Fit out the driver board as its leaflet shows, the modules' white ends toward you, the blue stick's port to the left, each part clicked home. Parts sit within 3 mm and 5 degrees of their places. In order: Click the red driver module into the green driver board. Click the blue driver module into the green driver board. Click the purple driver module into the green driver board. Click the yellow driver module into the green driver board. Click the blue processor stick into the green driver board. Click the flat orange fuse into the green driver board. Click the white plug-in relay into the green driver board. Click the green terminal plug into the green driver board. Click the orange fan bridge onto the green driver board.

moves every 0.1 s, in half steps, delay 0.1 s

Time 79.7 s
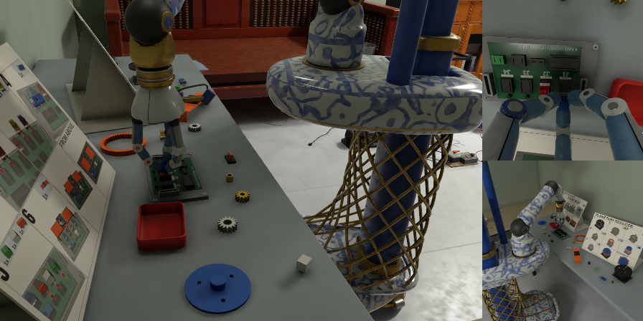C528 R468590420503600499481500402010t500489647i514508646m490507646e498484482

hold
hold
hold
hold
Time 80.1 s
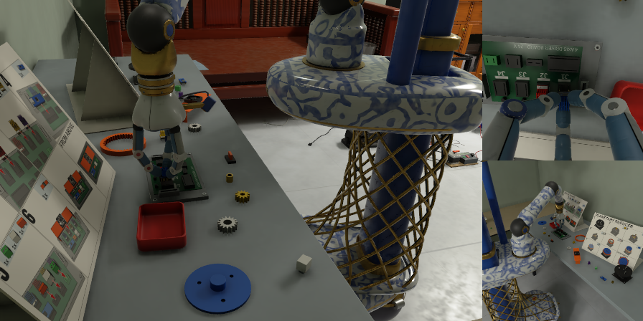C528 R468592420503600499481499402010t500489647i514508646m490507646e498485481

R502506500500504500500
R502510500502508500500
R502510500
R500506500500504500500
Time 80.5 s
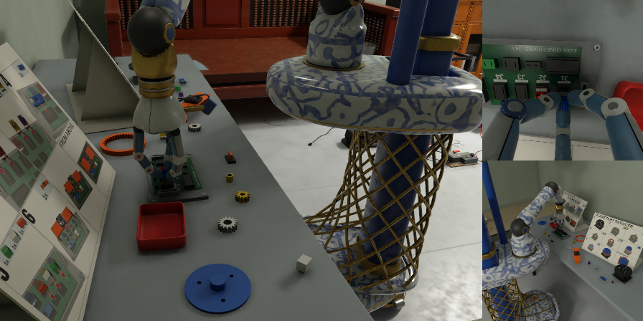C528 R468594420503600499478500403010t500489647i514508646m490507646e498486480

R500506502i491495496m506496497
R500508500
R500506500
hold
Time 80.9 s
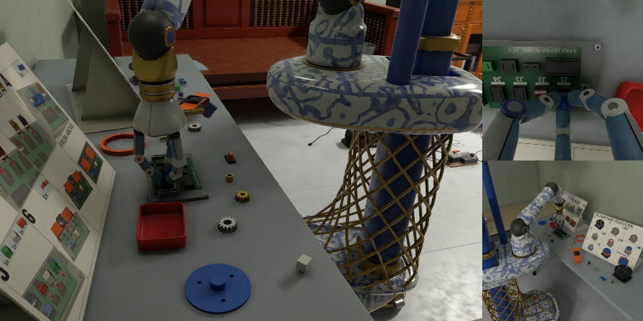C528 R468595420503600499477500403010t500489647i513508646m490507646e498486480

hold
R500506500501498498500
R500506500503498495500
hold
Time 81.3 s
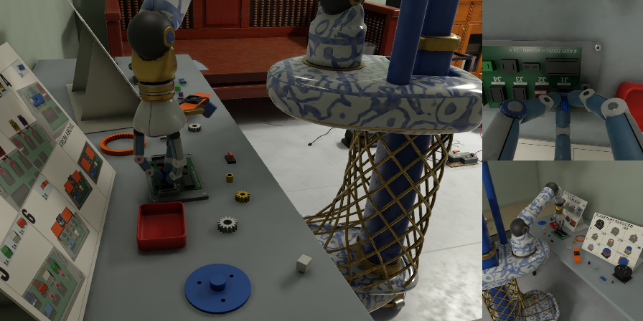C528 R468595420504600500477500403010t500489647i513508646m490506646e498487480

hold
R500506502500500498500
hold
hold
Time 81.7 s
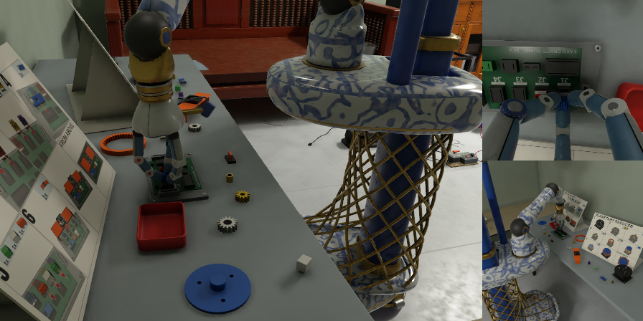C528 R468595420505600500477501403010t500489647i513508646m490507646e497488480

R502504500
hold
R500508500
R500512500502498501500
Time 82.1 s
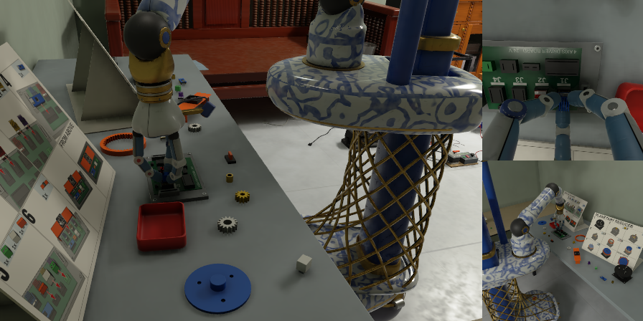C528 R468595420505600500477501403010t500489647i513508646m489506646e497488480

R500516500
R500518502
R500520502t501507496i491494495m505497498
R502520501
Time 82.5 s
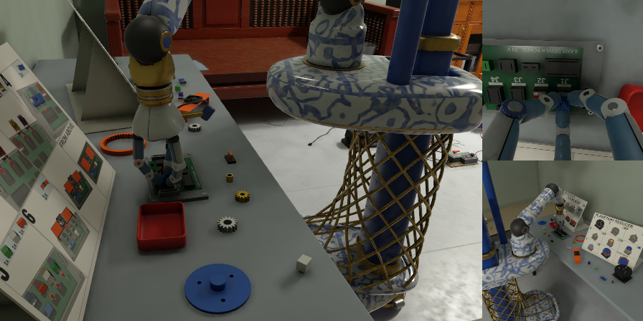C528 R468597420504600500478501402009t500489647i513508646m490506645e497489479

Rt500506497i492495496m507496497
hold
R502512501
R502506501
R502500501
R502496501
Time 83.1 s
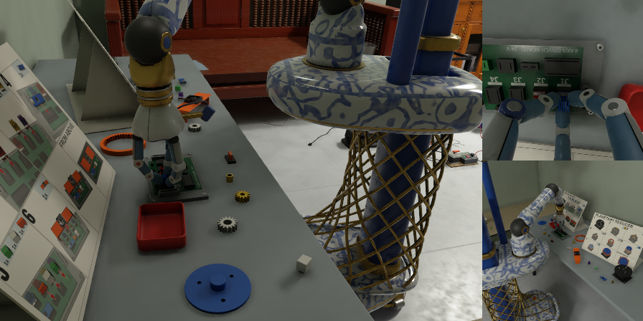C528 R468597420504600501478501402009t500488646i513508646m491506645e497489479

hold
Rt500505497i493495496m506496497
Rt500506497i492494496
Rm507495496
Rt500505498i494495497m505496497
Rt500502499i498498499m502499499
Rt500499500i501500500m500501500
Rt500499500i501501500m499501500
Rt500498500i502501500m498501500
Rt500497500
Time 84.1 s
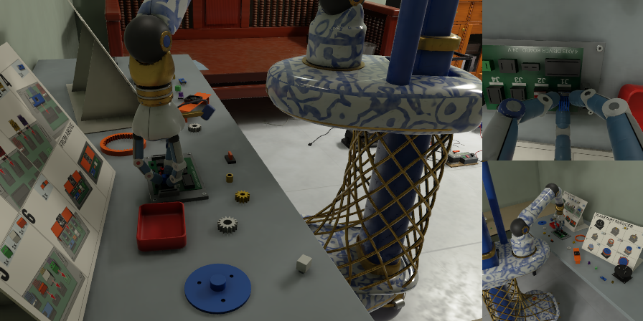C528 R468596420505600501478502402013t500487646i515510647m488507646e497489479

hold
Rt500497500
R500498502i499499500
R500490502t500497501
R500480502
R500470500
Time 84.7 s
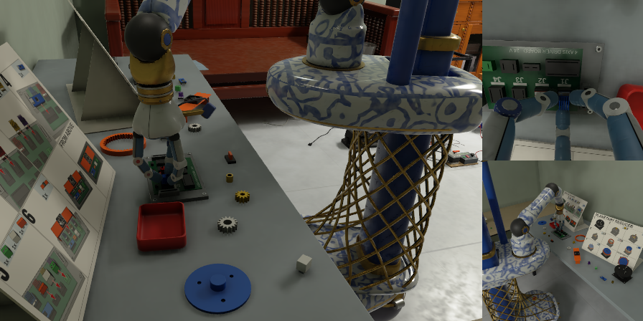C528 R468595420505600501478502402016t500485646i515509647m487508646e497488479

R500466500
R498476500m499501500
Rm498501501
Rt500499500
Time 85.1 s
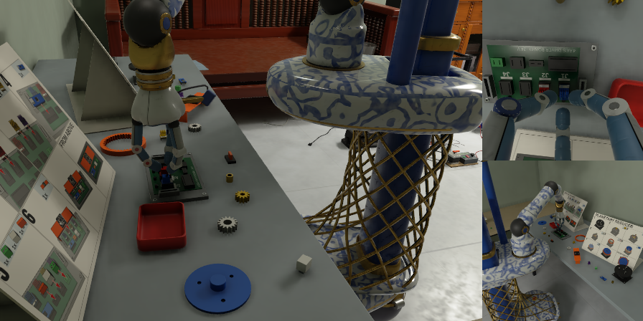C528 R468590420505600501478502402016t500484647i514509647m487508646e499485481

hold
R500500502498502500500t500497500i502501500m497501500
R499494513492508508500t500493500i507503500m493504500
R498486527485516516500
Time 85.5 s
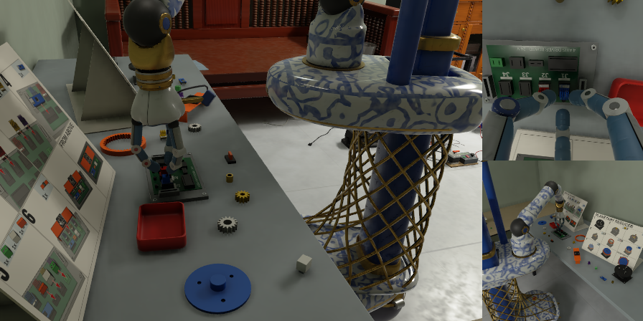C528 R468590420504600500477501403020t500481647i515510647m485509647e498485481

R498478554477528524500
R498478579472538527500i502501500m498501500
R497484599472542527500
R497492610475540524500
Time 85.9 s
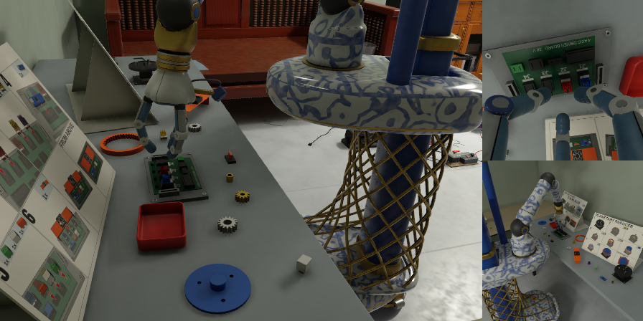C528 R467586433484597484458479412032t500476647i521512647m479512647e506469490

R498496612478540522500
R496498612480540519500
R495498610483540516500
R493498611486540511500
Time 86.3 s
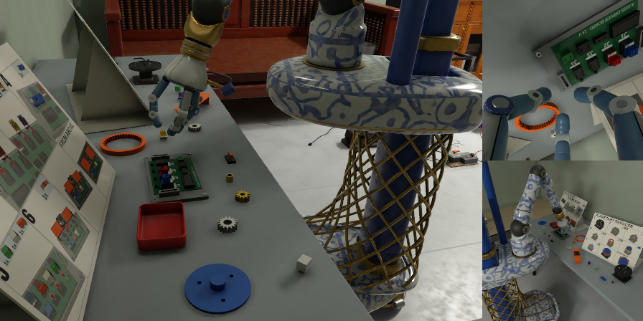C528 R465585456464590476440458432032t500476647i521512647m479512647e520457491

R491498611489540507500
R490500611494542499500
R491502609496542493500
R491500609499542486500
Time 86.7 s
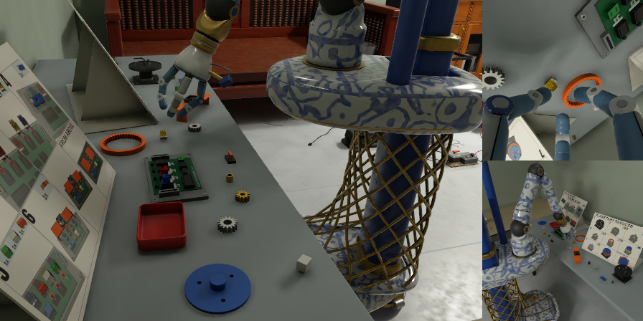C528 R463585480456588481424452456032t500476647i521512647m479512647e523455492

R491500611500542482500
R491498609499542480500
R489498610499542480500
R489500610499540480500
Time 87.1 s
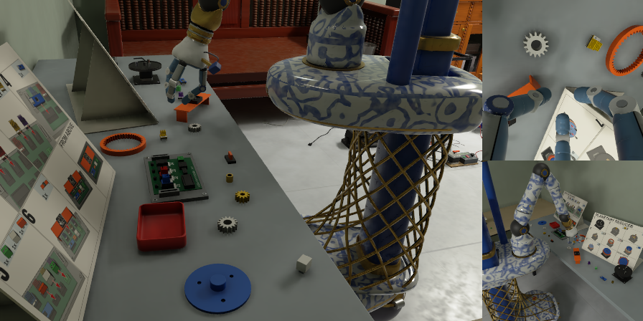C528 R461585503463593493409463482032t500476647i521512647m479512647e518453508

R489500610499540480500
R491500609499540480500
R491502607497538480500
R490506605497538480500
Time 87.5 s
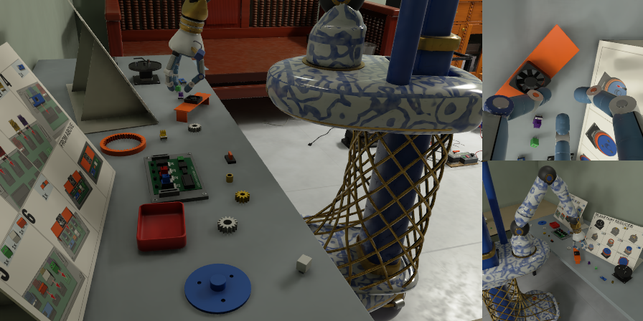C528 R459585526476597501403476510032t500476647i521512647m479512647e516454529

R489514599496540476500
R490522587496540474500
R492526563494534477500
R497524540496524482500
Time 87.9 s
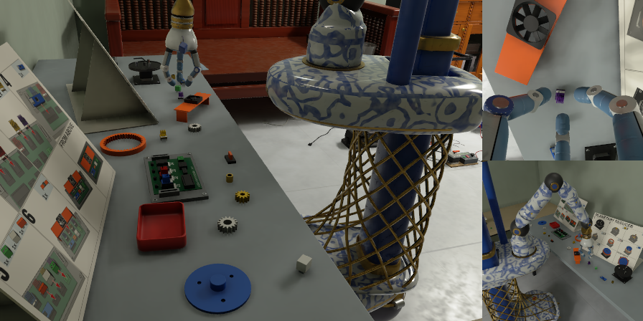C528 R458589546494600501408494538032t500476647i521512647m479512647e512460543

R498514517498512490500
hold
R500500500
hold
R500502502502502500500
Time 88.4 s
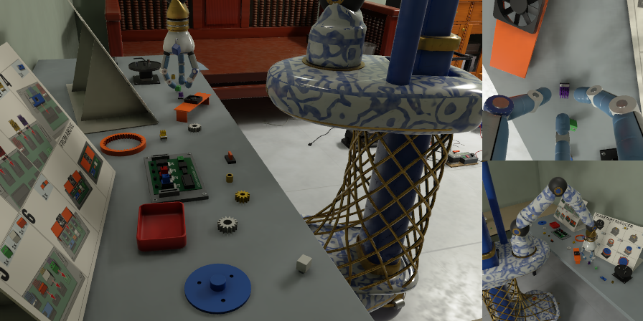C528 R458591549500600499411501545032t500476647i521512647m479512647e508465547

R499518504502504500500
R497534505500506502500
R497536505500506502500
R499530502
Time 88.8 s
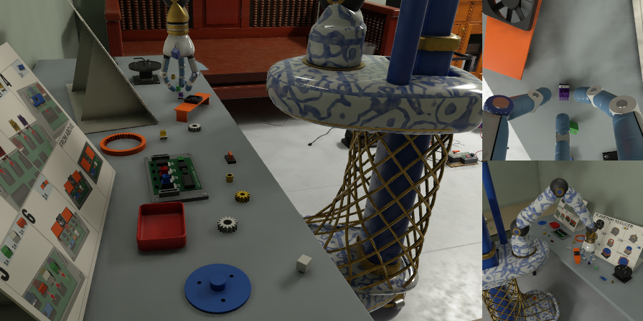C528 R457595550500600500412500547032t500476647i521512647m479512647e506467547

R500518500
hold
hold
hold
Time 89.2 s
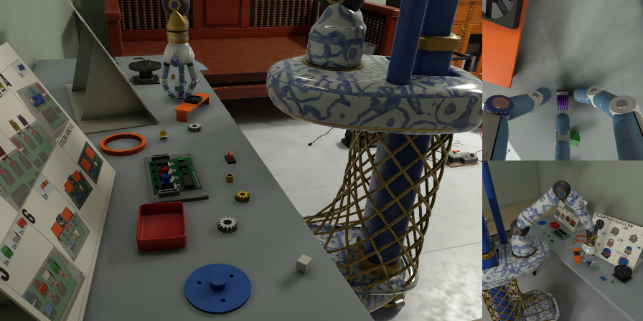C528 R457599550500600500413500548032t500476647i521512647m479512647e503470548

Rt500503500i497499500m502498500
Rt500505500i495497500m504497500
Rt500505500m504497500
Rt500505500i495497500m505498500
Rt500505500i495497500m505498500
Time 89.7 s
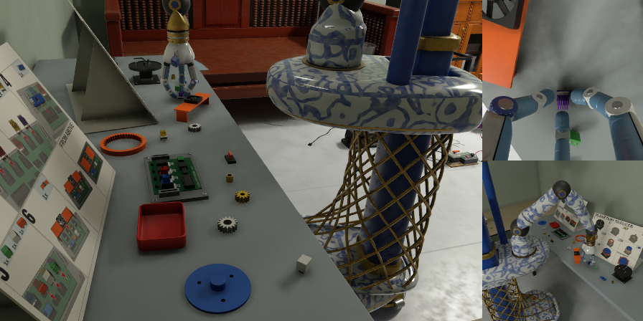C528 R457599550500600500412500548023t500481647i517510647m483510647e503470548

Rt500505500i495497500m505498500
Rt500505500i495497500m505497500
Rt500501500i497498500m505497500
Rt500499500i500499499m505497500
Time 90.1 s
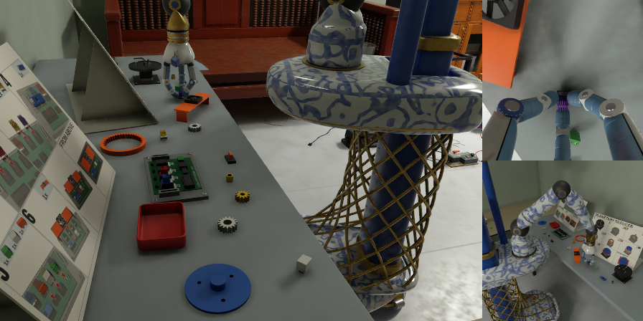C528 R457599550500600500412499548012t500486647i513508648m488507647e503470548

Rt500502499i497498498m501499499
Rt500507498i493496497m505497497
Rt500508497i491495496
Rt500506497m505497497
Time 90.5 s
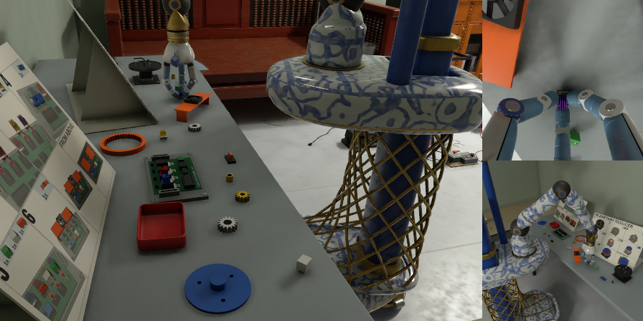C528 R457599550500600500412500548010t500486647i512507647m490506647e503470548

hold
R500498500
R500486500i493494496m505497497e508492506
R500474500
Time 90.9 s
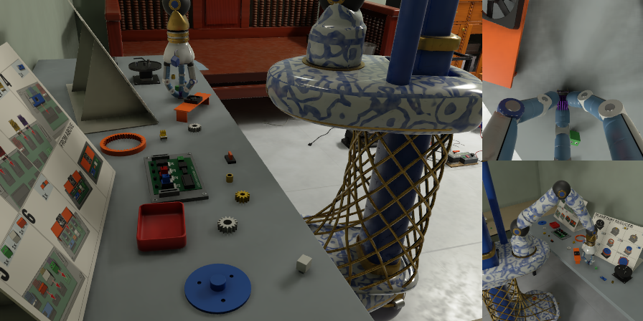C528 R457599550500600500412500548010t500487647i511508647m490506646e503470548

R500470502
R500474500
hold
hold
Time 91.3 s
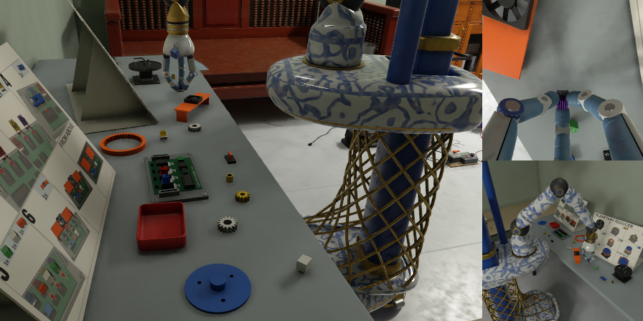C528 R457593550499600500412499548010t500486647i511507647m490506646e507466548

R500500500
hold
R500496498
R501482485500490500500
R501466469500478500500
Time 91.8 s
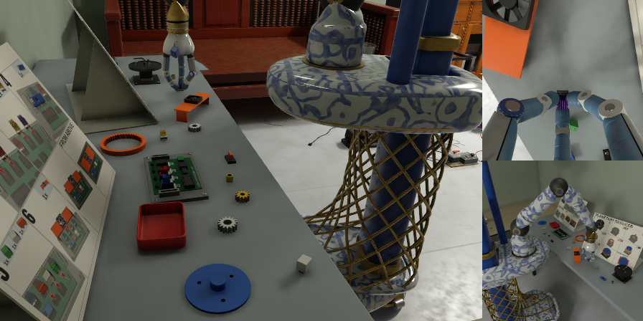C528 R457593550500600500412499548010t500486647i511507647m490506646e507466548

R503452442500466500500i494494497m505498498
R503446419500458498500
R502446405500454498500i493493496
R503450399500452498500t500507497i492493495m506497496
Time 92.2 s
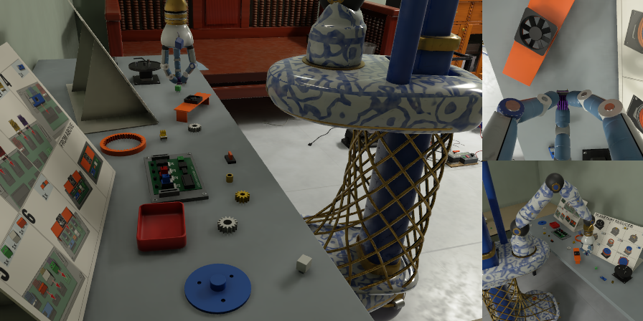C528 R458584539499600501404499528010t500486647i512507647m490506646e511460543

R502454397498452499500i491493495m507496496
R504458394497452497500
R503466392497452497500t500508497i491492495
R503474390498450499500e494502475
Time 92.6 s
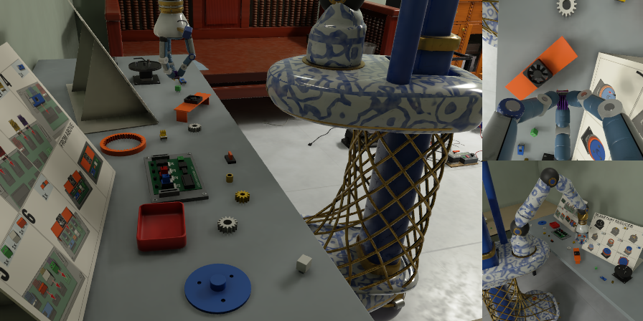C528 R458574517500600500400500493009t500486647i512507647m490506646e515455535

R505484390498448499500e484508475
R504494388498446499500e475514471
R502508388498446499500e465522467
R504520388498448499500e458532463
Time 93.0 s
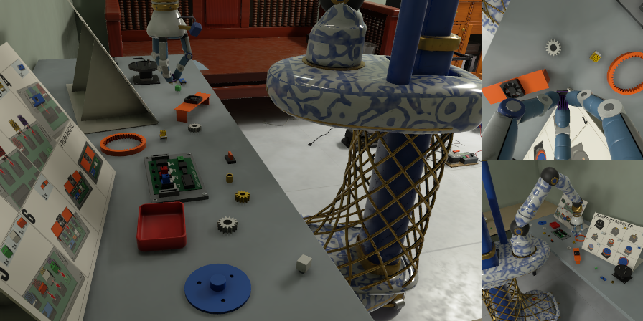C528 R459570494501600500410501456009t500487647i512507647m491506646e512456528

R503528390498450499500
R503534392498452499500
R504540396496454501500
R505542398496454501500
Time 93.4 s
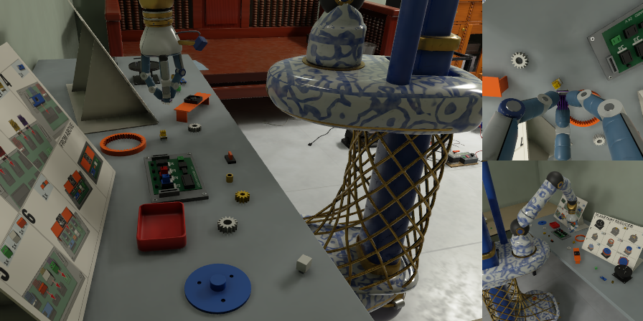C528 R460576471503600500432502427009t500487647i512507647m491506646e502464519

R503542401496454501500
R503542407498454500500
R504540421498458500500i491492494m505496497
R504538439496462501500
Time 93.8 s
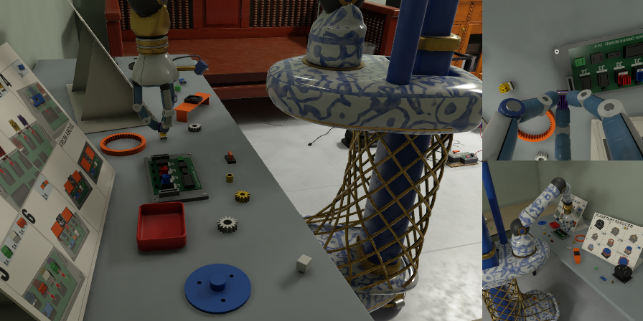C528 R461585450503600500460501408009t500487647i512507647m491506646e494476507

R502534467496476501500
R500530490
R500518500
hold
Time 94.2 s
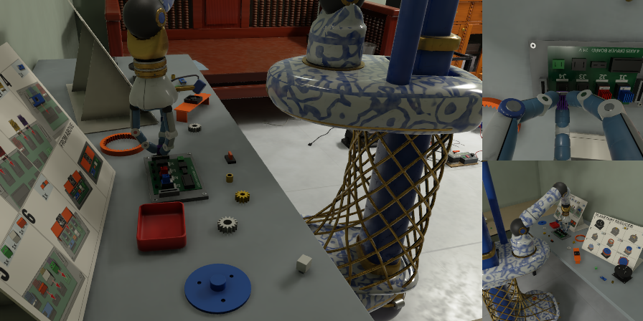C528 R461592441504600499477500403009t500486647i511507647m490505646e490483501

hold
hold
hold
R498504500503502497500
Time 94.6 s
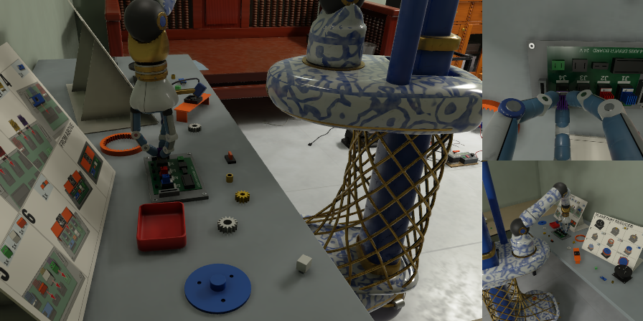C528 R461593441503600498477499403009t500486647i511507647m490505646e490483501

R498508499505502495500t500508496m505497498
R498508499505502495500
R500504500
R500506500
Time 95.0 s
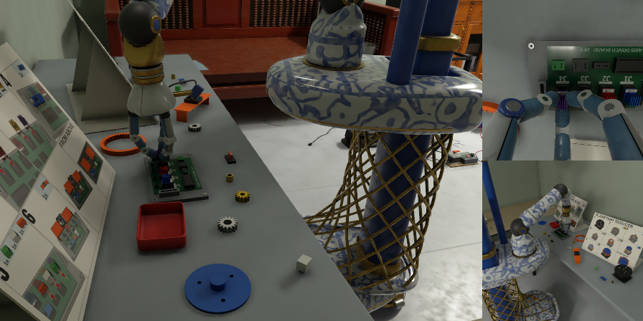C528 R461594441506600501476503403009t500487647i511507647m490505646e489486500

R500508500
hold
hold
hold
R500504502499500504500
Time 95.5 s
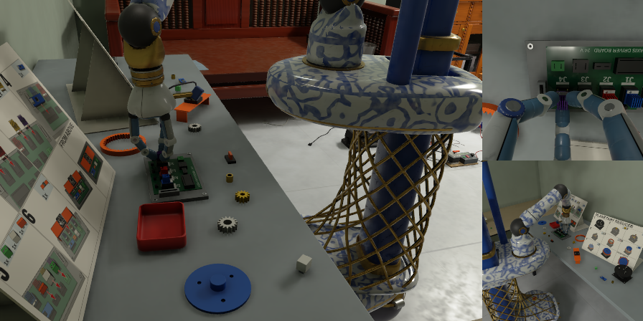C528 R461595441506600501476503403009t500487647i511507647m490505646e489486499

R502504501498500509500
R502504501496500511500e505488505
R502504501496500509500
hold
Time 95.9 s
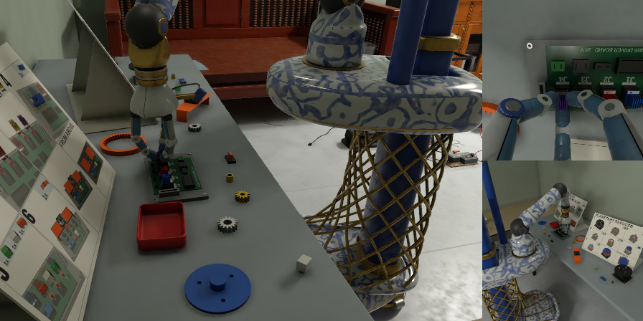C528 R461595441501600500476500403009t500487647i511507647m490506646e490484500

R502504501499500502500
R500504500
hold
hold
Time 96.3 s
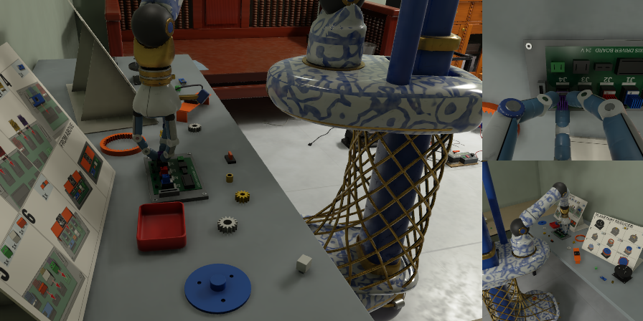C528 R462595441499600499476498403009t500487647i511507647m490506646e491483500

R498506500501500496500
R498508500503500493500
R498514500503500493500
R498518500
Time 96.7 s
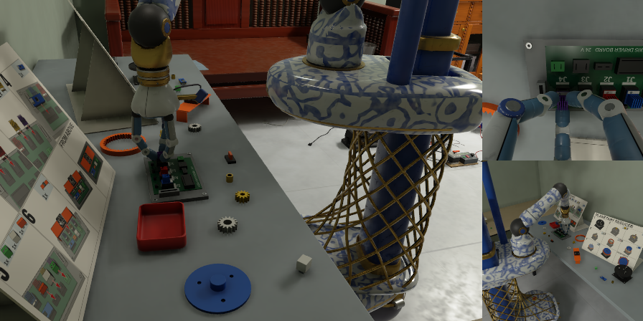C528 R461595441501600499476500403009t500487647i511507647m490506646e490485500

R500522500
R500520502
R500520502i490495496m507496497
R500518502
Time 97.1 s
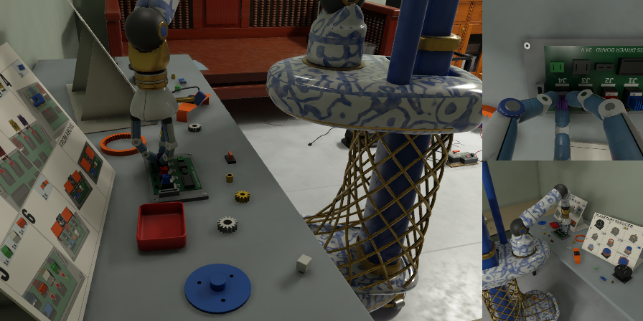C528 R461597441502600500476500403008t500487647i512506646m491505645e489486500

R500512502
R500508502
R500502502
R500498502
hold
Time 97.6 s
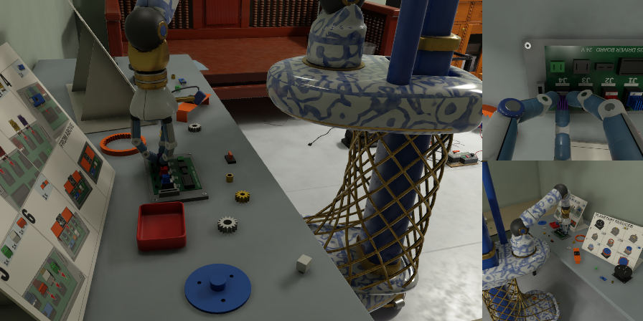C528 R461596441503600500476500403009t500487647i511507647m491505646e489486500

hold
Rt500505498i493495496m505497497
Rt500502499i497498499m502499499
Rt500499500i501500500m499500500
Rt500499500i501501500m499501500
Rt500498500i502501500m498501500
Rt500498500m498501500
Rt500497500i503501500m497501500
Rt500499500m498501500
Rm497501500
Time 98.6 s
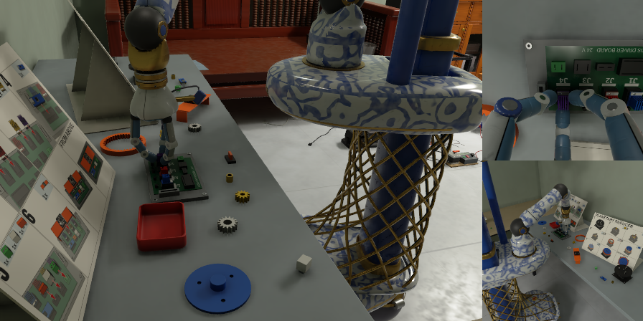C528 R461596442503600500476501403016t500483647i515509648m488507646e489486500

R500498500i500500499m498501500
R500496500
R500490500
R502480500i500499500
R500470500
